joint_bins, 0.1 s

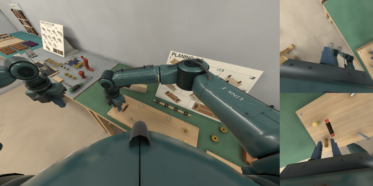R joints 83 -8 -101 76 86 -79 125, 398 127 56, 1 0 -100, -65 -76 -1, 29. L joints 67 82 -70 118 85 -89 46, 366 380 131, 0 1 -100, 18 -98 -1, 0. Torso joints 437. Base. Head 0 49. Camera 107 0 512, 66 0 -75, 0 -100 0

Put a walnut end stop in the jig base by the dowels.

128 128 128 128 128 128 128 66 128 128 128 128 128 128 128 0 128 128 128 128 128 128
